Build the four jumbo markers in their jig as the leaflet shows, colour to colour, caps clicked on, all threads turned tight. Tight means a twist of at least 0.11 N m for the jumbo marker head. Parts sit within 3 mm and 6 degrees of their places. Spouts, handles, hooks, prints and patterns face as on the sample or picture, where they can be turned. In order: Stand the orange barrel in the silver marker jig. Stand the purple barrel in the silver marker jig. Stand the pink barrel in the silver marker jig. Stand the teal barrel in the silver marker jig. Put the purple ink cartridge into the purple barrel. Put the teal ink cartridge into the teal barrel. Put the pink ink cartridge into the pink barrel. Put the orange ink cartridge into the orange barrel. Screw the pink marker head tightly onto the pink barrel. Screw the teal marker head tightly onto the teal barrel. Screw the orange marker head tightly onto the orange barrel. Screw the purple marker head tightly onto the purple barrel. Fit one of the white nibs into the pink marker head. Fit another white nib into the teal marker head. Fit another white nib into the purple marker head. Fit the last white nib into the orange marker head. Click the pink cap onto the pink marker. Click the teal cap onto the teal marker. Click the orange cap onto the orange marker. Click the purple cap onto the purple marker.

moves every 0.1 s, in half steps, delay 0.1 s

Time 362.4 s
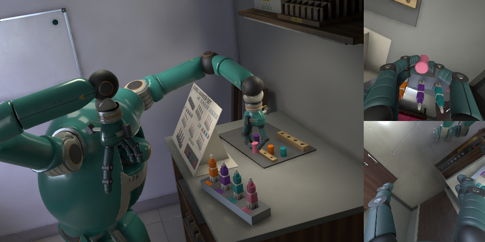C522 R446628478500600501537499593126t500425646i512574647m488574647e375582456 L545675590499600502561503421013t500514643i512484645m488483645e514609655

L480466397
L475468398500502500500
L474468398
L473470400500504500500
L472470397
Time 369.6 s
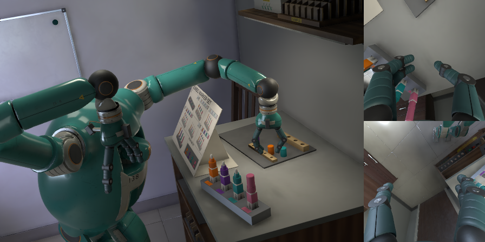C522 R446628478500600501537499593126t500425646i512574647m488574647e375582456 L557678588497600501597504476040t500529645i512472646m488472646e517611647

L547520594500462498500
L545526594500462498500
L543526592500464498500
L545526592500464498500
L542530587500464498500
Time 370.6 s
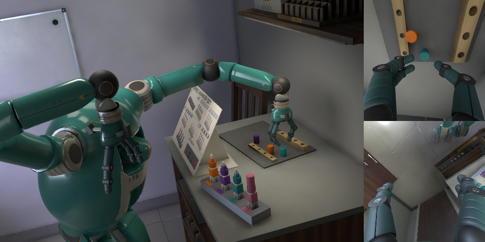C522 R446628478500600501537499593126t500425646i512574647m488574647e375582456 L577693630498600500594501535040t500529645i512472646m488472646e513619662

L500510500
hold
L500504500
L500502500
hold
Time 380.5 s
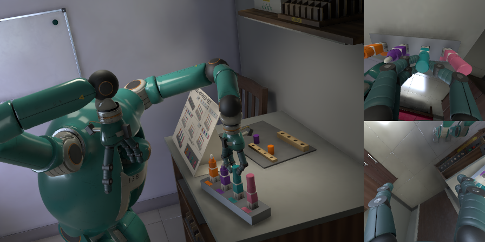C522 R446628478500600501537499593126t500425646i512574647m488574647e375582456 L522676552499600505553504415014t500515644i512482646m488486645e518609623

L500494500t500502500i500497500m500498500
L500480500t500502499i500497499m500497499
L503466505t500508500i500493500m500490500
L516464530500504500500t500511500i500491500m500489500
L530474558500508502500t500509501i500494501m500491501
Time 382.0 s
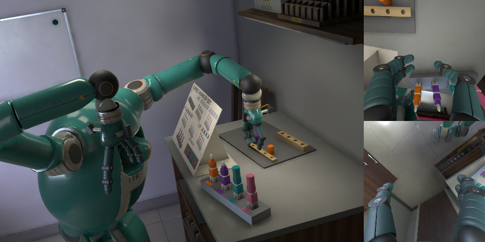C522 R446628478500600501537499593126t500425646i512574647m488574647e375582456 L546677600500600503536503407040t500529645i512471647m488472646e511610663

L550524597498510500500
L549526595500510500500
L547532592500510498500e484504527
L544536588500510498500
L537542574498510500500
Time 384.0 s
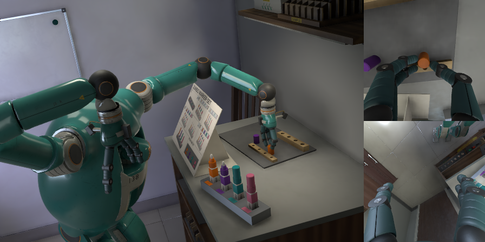C522 R446628478500600501537499593126t500425646i512574647m488574647e376582456 L565701638500600501521501402024t500520643i512479645m488479645e505619675

L500514500t500507503i500495502m500495502
Lt500510504i500493503m500493503
Li500497501m500497501
L500500500t500501500
hold
Lt500494500i500505500m500504500
Lt500491500i500508500m500508500
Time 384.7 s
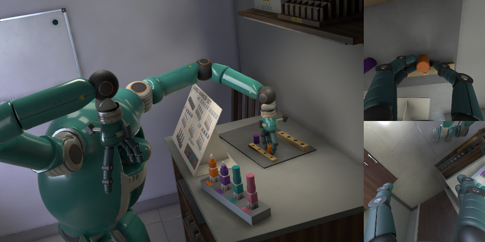C522 R446628478500600501537499593126t500425646i512574647m488574647e376582456 L565703638500600501521501402034t500526646i512475647m488475647e506620675

Lt500488496i500509497m500509497
Lt500497500i500503500m500503500
hold
Lt500484494i500513496m500512497
Lt500467481i500526488m500526488
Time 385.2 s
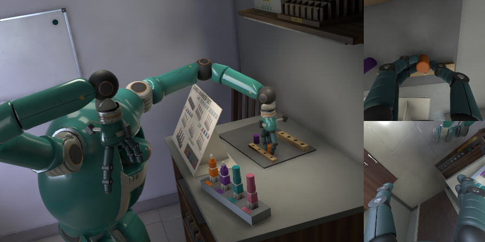C522 R446628478500600501537499593126t500425646i512574647m488574647e376582456 L565703638500600501521501402020t500518645i512481647m488481646e506620675

Lt500460471i500534481m500533482
L500496500t500463474i500532483m500531483
L500484500t500464476m500532483
L498466498t500464475i500534482m500533482
L492442488502498500500
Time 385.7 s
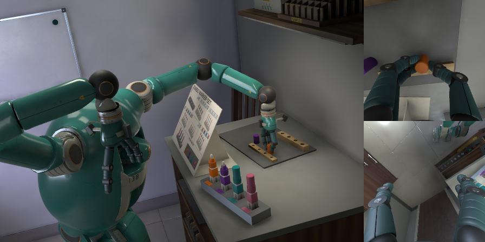C522 R446628478500600501537499593126t500425646i512574647m488574647e376582456 L565702638500600501521501402013t500514643i512483646m488483646e506620675

L485426476
L474422459500498502500
L466426443500498502500
L454440428502496500500e503468486
L448454423e506474483
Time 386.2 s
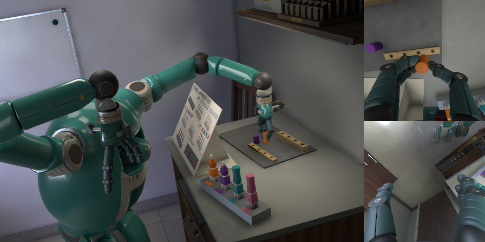C522 R446628478500600501537499593126t500425646i512574647m488574647e376582456 L560684630500600501523501403013t500514643i512483646m488483646e504613676

L444462420500498502500
L440466421500498502500
L435468424
L428468429500498500500
L422468436500496502500
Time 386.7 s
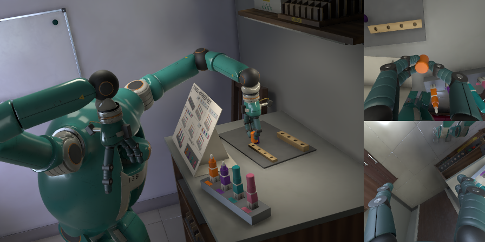C522 R446628478500600501537499593126t500425646i512574647m488574647e375582456 L544673609500600502525502403013t500514643i512483646m488483646e506608670

L418468443500496502500
L415468450e505476479
L410468455502498502500
L409470457
L411476460500498500500
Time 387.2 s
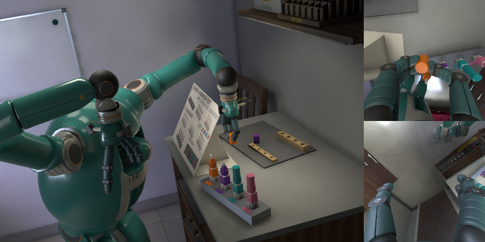C522 R446628478500600501537499593126t500425646i512574647m488574647e375582456 L522664594500600502527502404013t500514643i512483646m488483646e508603665

L421488466500496500500
L438498476
L462508485
L483514492500500502500
L495514497t500464476i500535481m500534481
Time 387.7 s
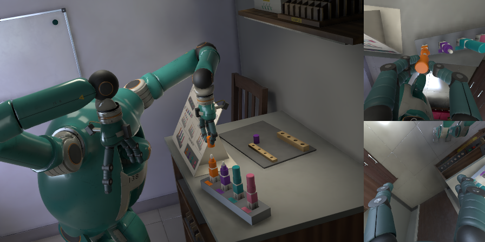C522 R446628478500600501537499593126t500425646i512574647m488574647e375582456 L504662585501600503529502404013t500514643i512483646m488483646e510600658

L500508500
L500504500
L500504500
L500502500
hold
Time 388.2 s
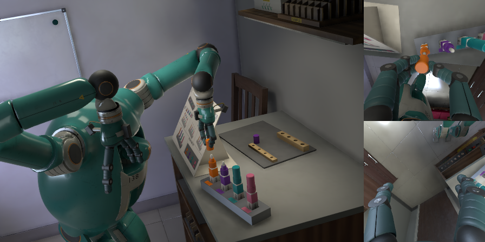C522 R446628478500600501537499593126t500425646i512574647m488574647e375582456 L503664585500600503529503404013t500514643i512483646m488484646e511601657

hold
Lt500465477i500534481
L500502500
L502510498504500501500
L503518497508500502500
L501520496e507502479
L500518498504500501500
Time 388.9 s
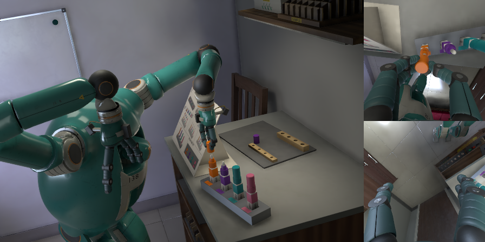C522 R446628478500600501537499593126t500425646i512574647m488574647e375582456 L503667585499600506529506405013t500514643i512483646m488484646e512602655

L500516500
L500518500
L500522500
L500526500
L500528500
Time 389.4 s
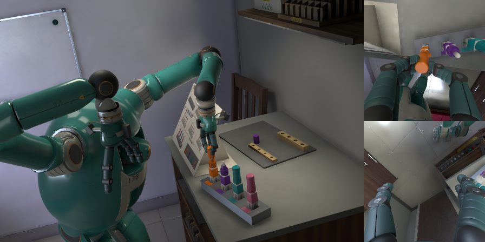C522 R446628478500600501537499593126t500425646i512574647m488574647e375582456 L504672585499600507529507405013t500514643i512483646m488484646e513604653

L500530502
L500526502
L500524500
L500524502
L500524502t500462473i500534482m500533483
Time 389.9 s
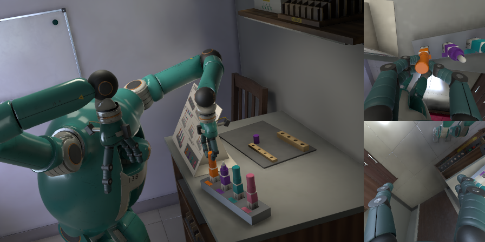C522 R446628478500600501537499593126t500425646i512574647m488574647e375582456 L504677584499600507529507405013t500514643i512484645m488484645e514606653

hold
hold
L499512504
L499500504
L502492502
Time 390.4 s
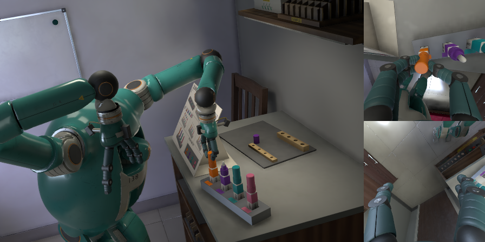C522 R446628478500600501537499593126t500425646i512574647m488574647e376582456 L503677584499600507529507405013t500513643i512483646m488483646e514607653

L500488502
L500486500
hold
L500496500
L500496500
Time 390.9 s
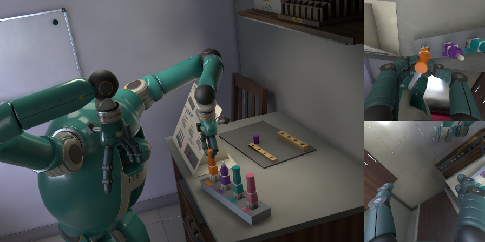C522 R446628478500600501537499593126t500425646i512574647m488574647e375582456 L503675585499600507529507405013t500513643i512483646m488483646e514606653

hold
hold
hold
L500506500
L500512500
L500512500
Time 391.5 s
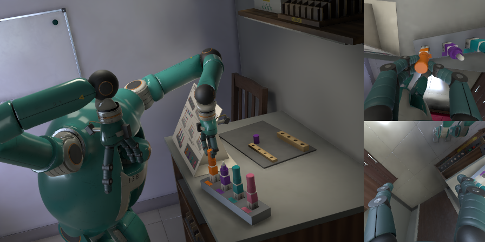C522 R446628478500600501537499593126t500425646i512574647m488574647e375582456 L503675585499600507529507405013t500513643i512483646m488483646e514606653

L500508500
hold
L500502500
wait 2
Lt500479489i500519492m500519492
L500498500t500499500i500501500m500501500
Lt500501500i500499500m500499500
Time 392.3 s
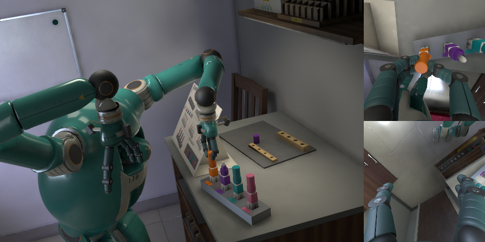C522 R446628478500600501537499593126t500425646i512574647m488574647e375582456 L504677585499600507529507405014t500514643i512482646m488483646e514607653

L500494500t500502500i500498500m500498500
L500480500t500503500i500497500m500497500e496484501
L506468501500498500500t500508500i500493500m500492500e493478505
L531466509500492500500t500512501i500492500m500491500
L559472519500484500500t500509501m500494500
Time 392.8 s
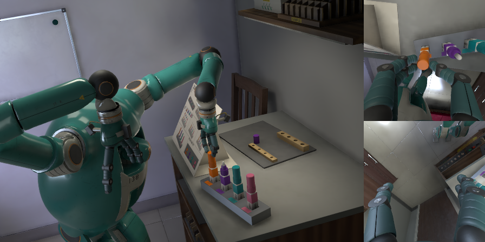C522 R446628478500600501537499593126t500425646i512574647m488574647e376582456 L505672585499600507530507405028t500521644i512476647m488476647e513604654

L582488528498478500500i500497500
L597504534498476500500t500502501
L602514537498476500500
L600516537500476498500t500501501
L600518537500474498500t500501500e498508508
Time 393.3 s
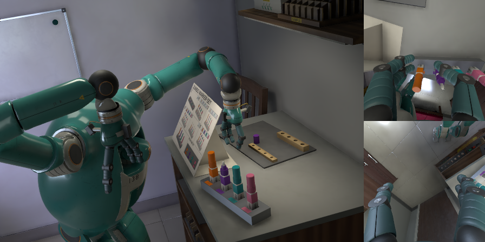C522 R446628478500600501537499593126t500425646i512574647m488574647e376582456 L528671594497600505549506413039t500528645i512472647m488472647e511605661

L600520541498474498500
L591522551498476498500
L585526562498476498500
L570522573499474496500
L557522586499474496500
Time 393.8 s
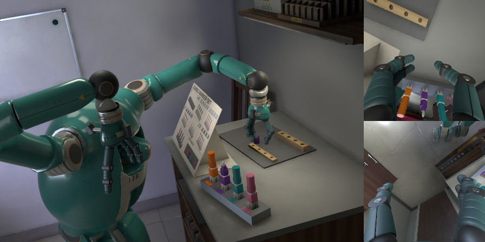C522 R446628478500600501537499593126t500425646i512574647m488574647e375582456 L553676607497600503568505427040t500529645i512472647m488472647e510609663

L538522597500476498500
L523522601500476498500
L508522604498474498500
L497520606498474498500
L489520606500476498500
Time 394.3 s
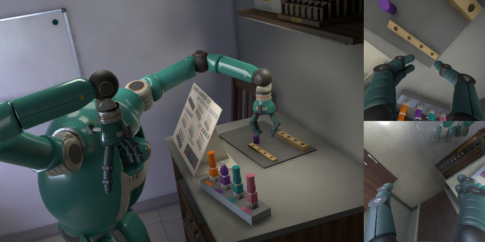C522 R446628478500600501537499593126t500425646i512574647m488574647e375582456 L559682634498600502584503445040t500529645i512472647m488472647e504611675

L485520605500476500500
L486524601498476500500
L488526600498476498500
L490528584500478498500
L492530564500482500500
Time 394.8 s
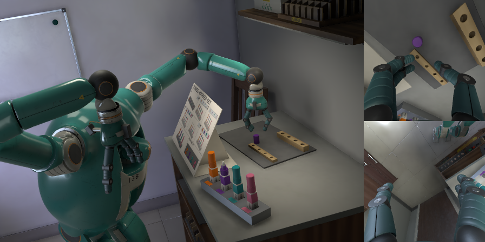C522 R446628478500600501537499593126t500425646i512574647m488574647e375582456 L556688662499600501594501465040t500529645i512472647m488472647e492610688

L496528538500488500500
L498522518
L499514506
L500510500
hold
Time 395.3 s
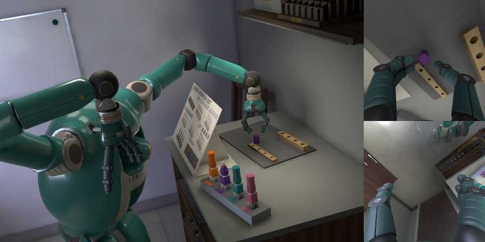C522 R446628478500600501537499593126t500425646i512574647m488574647e375582456 L555694669499600501596501472040t500529645i512472647m488472647e489611691

hold
L500502500
Le501494496
hold
hold
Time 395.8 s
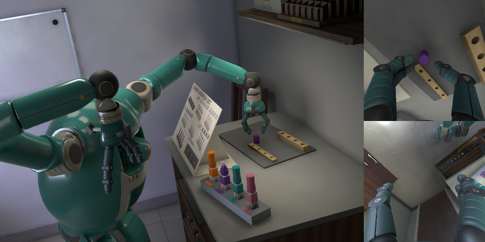C522 R446628478500600501537499593126t500425646i512574647m488574647e375582456 L555695669499600501596501472040t500529645i512472647m488472647e490611690

L500498500500498500500
hold
hold
L500514500t500496500i500503500m500503500
L500528500t500491498i500507499m500507499
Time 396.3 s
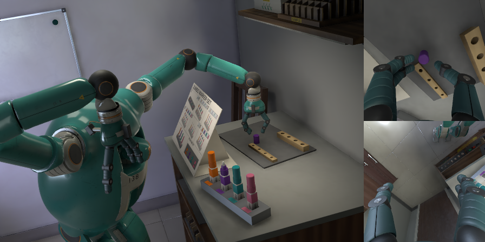C522 R446628478500600501537499593126t500425646i512574647m488574647e375582456 L555695669499600501596501473040t500529645i512472647m488472647e490611690

L500534500t500497500i500503500m500503500
L500532500t500490497i500508498m500508498
L500522500t500502501i500499500m500499500
L498514500
hold
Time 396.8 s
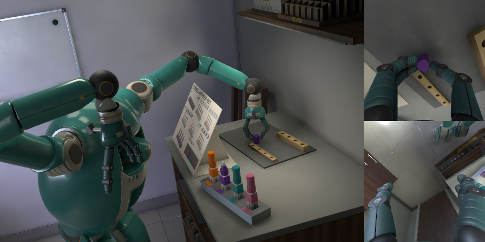C522 R446628478500600501537499593126t500425646i512574647m488574647e375582456 L555702669499600501596501473027t500522644i512478646m488478646e491613689

Lm500498501
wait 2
Lt500492500i500507500m500508500
Lt500496499i500502500m500504499
Lt500481493i500514496m500515495
Lt500496500i500504500m500505500
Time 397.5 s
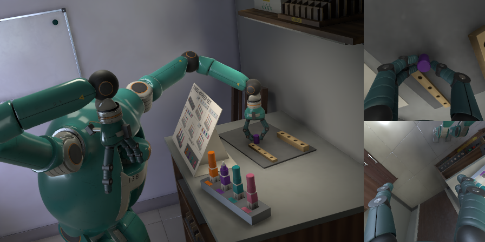C522 R446628478500600501537499593126t500425646i512574647m488574647e375582456 L555703669499600501596501473023t500520645i512480646m488480646e492613689

Lt500504502i500498501m500499501
Lt500487495i500511497m500510497
Lt500469482i500524489m500523489
Lt500461472i500533482m500532482
L500492498500502500500t500464475
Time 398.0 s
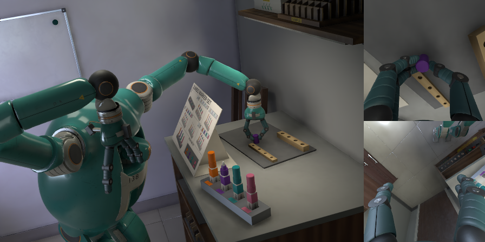C522 R446628478500600501537499593126t500425646i512574647m488574647e375582456 L555703669499600501596501473014t500515643i512483646m488484645e492613689

L500478492500504500500t500464475i500534482m500533482
L502466472500508500500
L502460447500514500500
L503456423500518500500
L502458408502520502500
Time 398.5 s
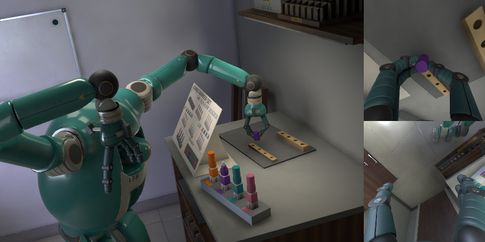C522 R446628478500600501537499593126t500425646i512574647m488574647e375582456 L555695661499600501594501465013t500514643i512483646m488484645e492612689

L504462400502520502500
L504464398500522500500e535494463
L502464398500522500500e533492460
L497466401500522500500e534496458
L492468400500522502500e535498454
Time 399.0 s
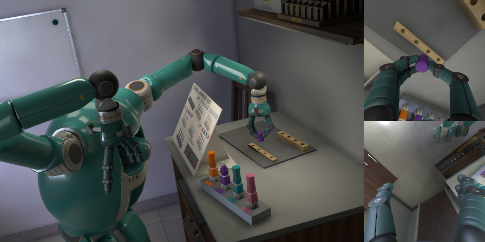C522 R446628478500600501537499593126t500425646i512574647m488574647e375582456 L556685634499600502585502447013t500514643i512483646m488484645e500611680

L485464402500520502500e531490454
L475464402500520500500
L466466406500522500500
L457464408500522500500
L450464413500522502500t500465477i500534481
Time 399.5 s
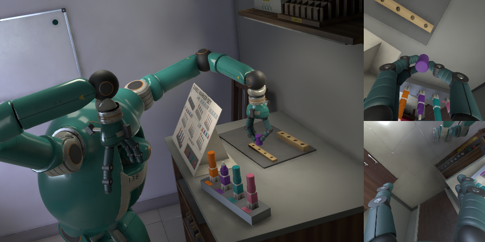C522 R446628478500600501537499593126t500425646i512574647m488574647e375582456 L550676608499600502573502431013t500514643i512483646m488484645e508609668

L442466420500522502500
L434466426500520502500
L428466429500520500500e511478461
L425468430500522500500e510474457
L425470432500522502500
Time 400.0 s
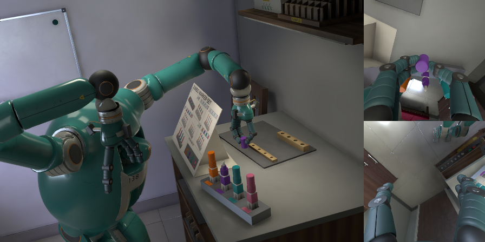C522 R446628478500600501537499593126t500425646i512574647m488574647e375582456 L533667587500600503558502418013t500514643i512483645m488484645e512605657

L425474432500520502500
L430480437500518502500
L442490448500516502500
L461500465500512500500
L478510481500508500500
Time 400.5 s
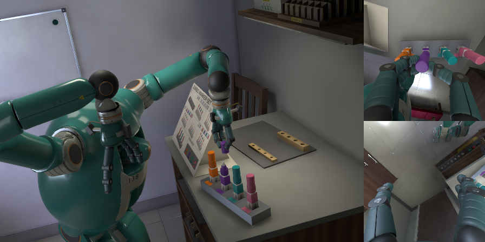C522 R446628478500600501537499593126t500425646i512574647m488574647e375582456 L515662571499600503543503410013t500514643i512483645m488484645e515601644

L492512492
L497512497
L500508498
L500504500
hold
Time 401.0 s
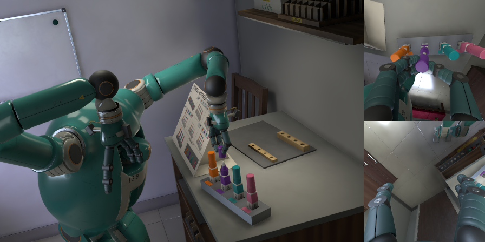C522 R446628478500600501537499593126t500425646i512574647m488574647e375582456 L513664569499600503541503409013t500514643i512483645m488484645e516602641

hold
hold
L500510498506500501500
L500520498510500502500
L500522498507500504500t500465478i500535480m500534481
L500518498
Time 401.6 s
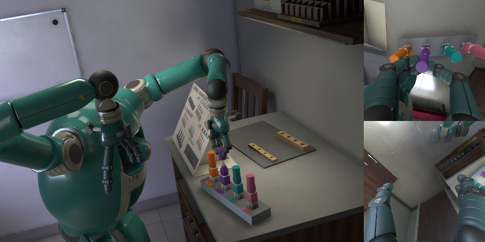C522 R446628478500600501537499593126t500425646i512574647m488574647e375582456 L513667569498600507541507409013t500514643i512483645m488484645e516603638

L500516500502500500500
L500518500
L500522500
L500526500
L500528500
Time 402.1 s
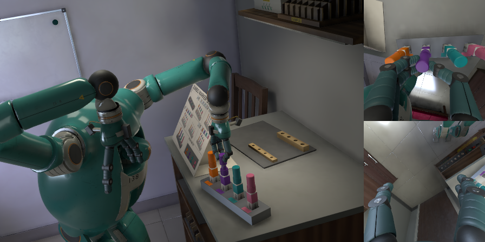C522 R446628478500600501537499593126t500425646i512574647m488574647e375582456 L513672568497600508541509409013t500514643i512483645m488485645e517605637

L500528500
L500526500
L500524500
L500526502
L501528504t500463473i500532483m500531483
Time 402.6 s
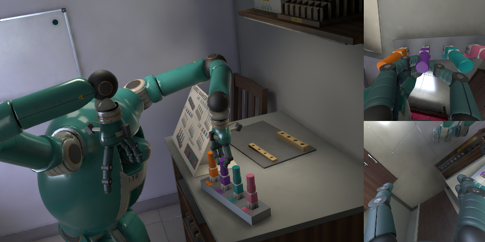C522 R446628478500600501537499593126t500425646i512574647m488574647e375582456 L513677568498600508541508409013t500514643i512484645m488485645e518608637

Le502506500
hold
Lt500465475
hold
L499522504
L499512504
L501500504
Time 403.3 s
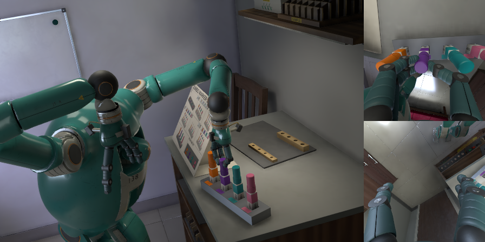C522 R446628478500600501537499593126t500425646i512574647m488574647e376582456 L513677568498600508541508409013t500512641i512482645m488483645e518608636

L501494504
L500488502
L500486500
L500490500
hold
